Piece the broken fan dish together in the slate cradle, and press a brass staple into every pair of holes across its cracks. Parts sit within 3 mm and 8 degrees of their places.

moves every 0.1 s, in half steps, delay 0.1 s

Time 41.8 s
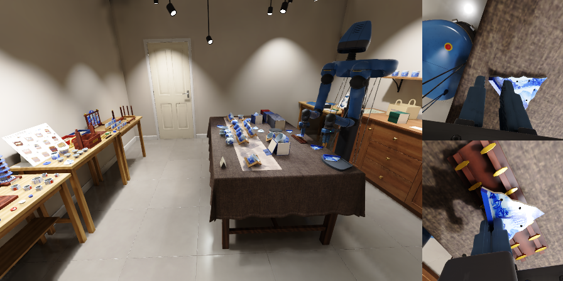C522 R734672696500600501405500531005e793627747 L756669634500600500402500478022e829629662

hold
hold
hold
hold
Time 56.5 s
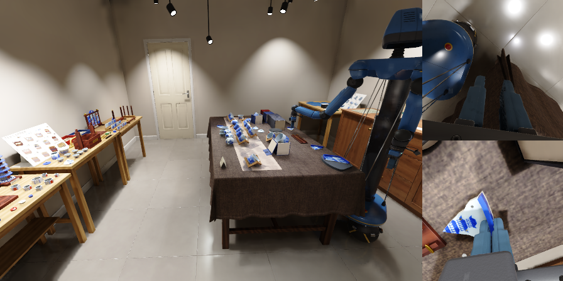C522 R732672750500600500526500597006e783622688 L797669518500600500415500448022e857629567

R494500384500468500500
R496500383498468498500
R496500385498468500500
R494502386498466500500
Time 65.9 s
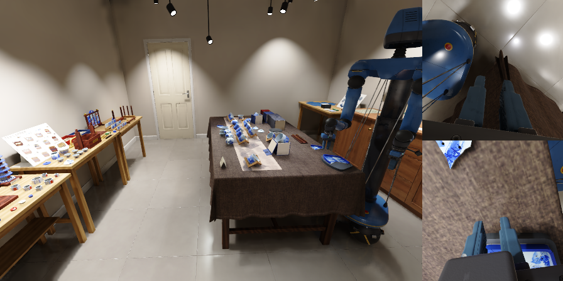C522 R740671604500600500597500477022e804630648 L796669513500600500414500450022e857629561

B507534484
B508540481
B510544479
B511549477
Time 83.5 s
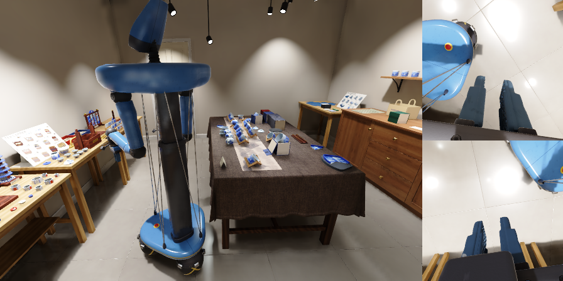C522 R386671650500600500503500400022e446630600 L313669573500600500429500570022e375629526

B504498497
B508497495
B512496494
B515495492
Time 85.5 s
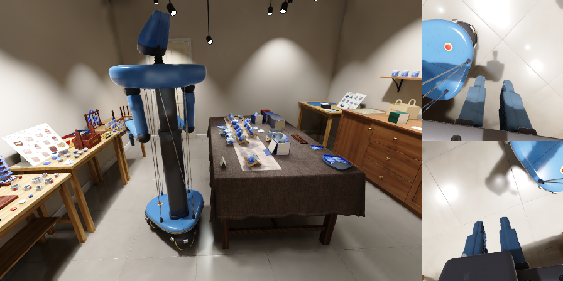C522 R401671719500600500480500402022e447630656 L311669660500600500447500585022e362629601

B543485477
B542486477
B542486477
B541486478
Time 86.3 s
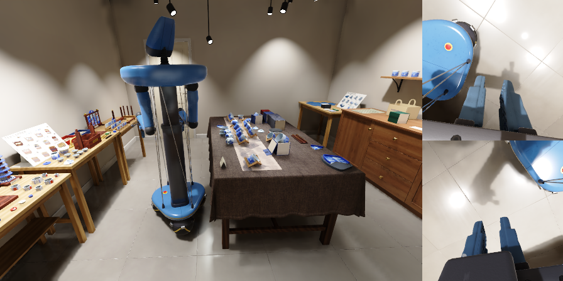C522 R416671757500600500467500406022e454630689 L320669711500600500459500591022e362629646

B533489482
B531489483
B529490484
B527491485
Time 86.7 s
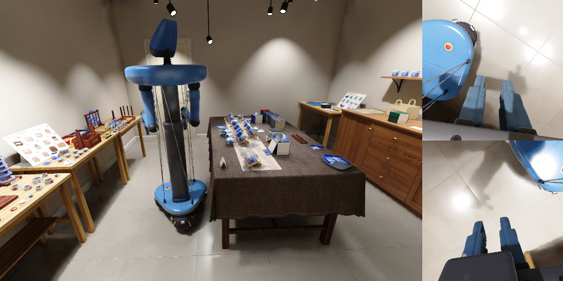C522 R424671771500600500462500408022e458630701 L325669731500600500464500593022e363629663

B525492487
B522493488
B519494490
B516495491
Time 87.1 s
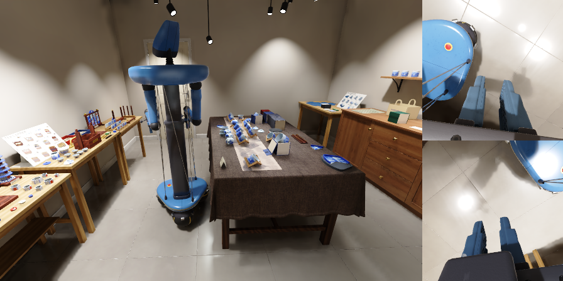C522 R430672781500600500459500409022e461630710 L329669745500600500468500595022e365629675

B513496493
B509497495
B506498497
B503499498
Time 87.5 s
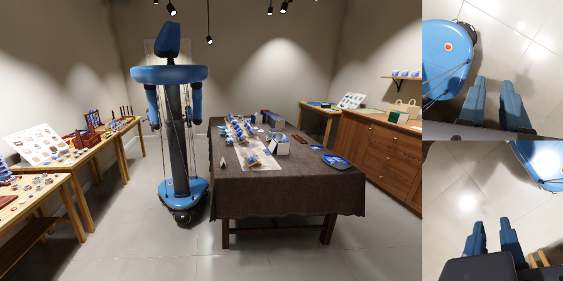C522 R432672786500600500457500410022e463630714 L332669751500600500469500595022e366629681

hold
hold
R528498512
R558498526
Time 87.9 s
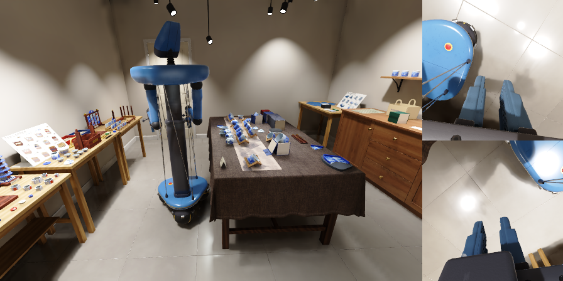C522 R435671787500600500457500410022e463630714 L331669750500600500469500595022e366629681

R584498539
R599498547
R606498550
R608498550
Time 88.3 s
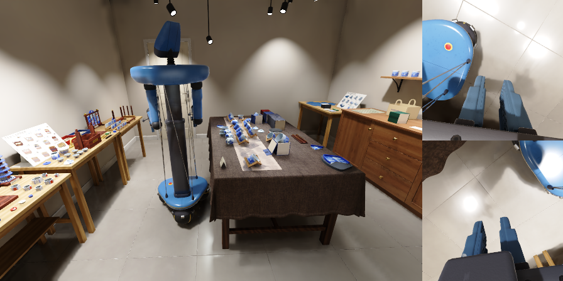C522 R456671796499600500457500410022e464630719 L332669751500600500469500595022e366629681

R608496550
R610496549
R610496549
R608498550
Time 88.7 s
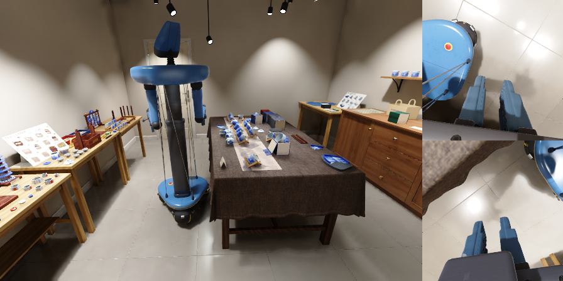C522 R480670807499600500457500410022e469628729 L332669751500600500469500595022e366629681

R608498552
R608496552
R608496550
R608496550
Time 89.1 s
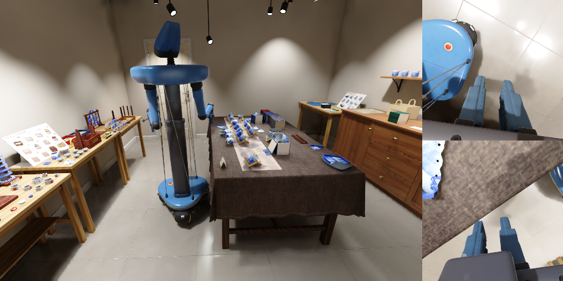C522 R500670816499600500457500410022e475624739 L332669751500600500469500595022e366629681

R608496552
R606496550
R591496542
R569496531
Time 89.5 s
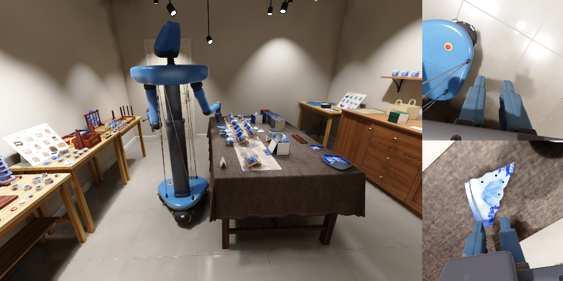C522 R526670828499600500457499410022e490612756 L332669751500600500469500595022e366629681

R537496517
hold
hold
hold
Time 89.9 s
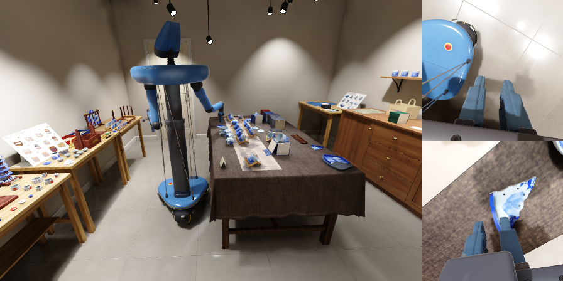C522 R531669830500600500457500410022e493609759 L332669751500600500469500595022e366629681

R500500502500502500500
hold
R500500500
hold
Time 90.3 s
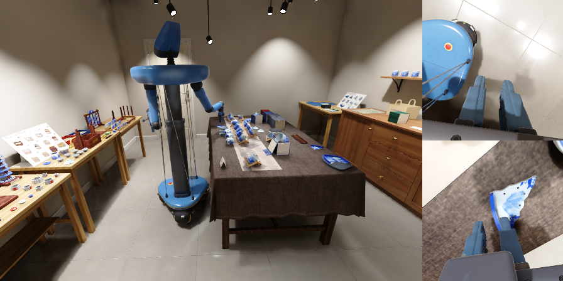C522 R531669830500600500456500410022e493609759 L332669751500600500469500595022e366629681

R500504498
R499526496500498500500
R501548494500496500500
R501552496
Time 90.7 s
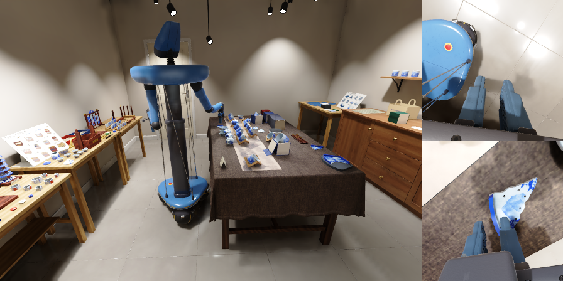C522 R531675829500600500457500410022e493609759 L332669751500600500469500595022e366629681

R502542500
R500530500
R500520500
R500510500
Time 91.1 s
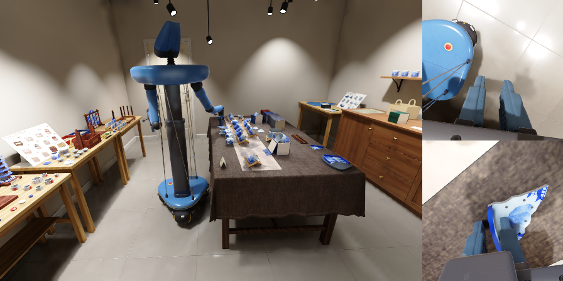C522 R531683829500600500458500409022e494608760 L332669751500600500469500595022e366629681

hold
hold
R500500500500498500478
hold
hold
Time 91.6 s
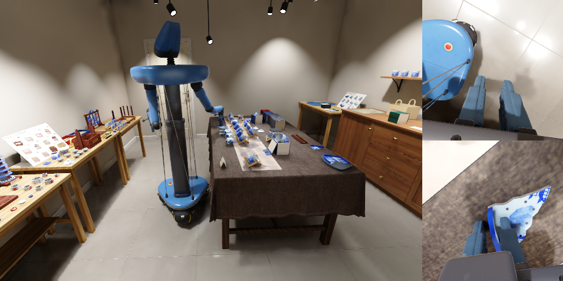C522 R531683829500600500458500409022e494608760 L332669751500600500469500595022e366629681

hold
hold
hold
hold
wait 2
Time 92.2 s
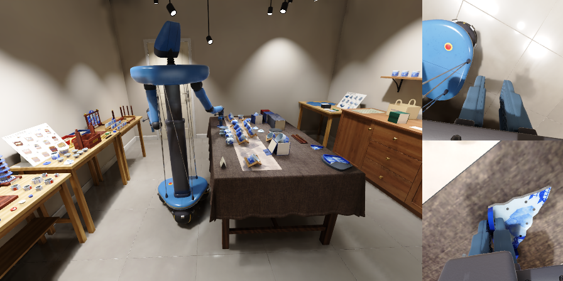C522 R531683829500600500458500409006e494608760 L332669751500600500469500595022e366629681

hold
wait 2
R500488498
R500474500
R500460500
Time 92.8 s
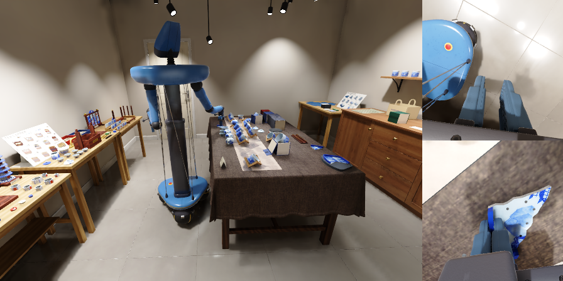C522 R531680829500600500458500409006e494609759 L332669751500600500469500595022e366629681

R494452497
R472458486500494500500
R444472473500486500500
R416486463500478500500
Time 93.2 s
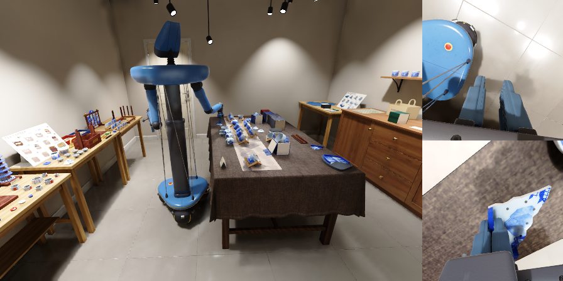C522 R525672826500600501463501407006e489614754 L332669751500600500469500595022e366629681

R399496455498474500500
R392500450498472500500
R390500451500472500500
R390500451500472502500
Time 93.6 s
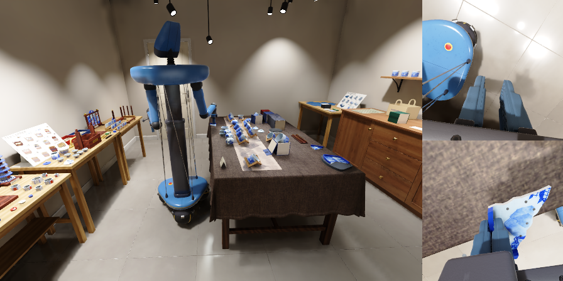C522 R505671817501600500481501402006e479622744 L332669751500600500469500595022e366629681

R392500450498472502500
R392502452498472500500
R390502453498472500500
R390500451500472502500
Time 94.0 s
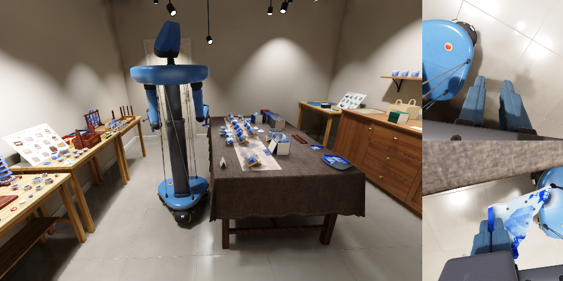C522 R478671805501600500504500400006e468628727 L332669751500600500469500595022e366629681

R392500450500472502500
R392502452498472502500
R390502453498472500500
R390500453500472500500
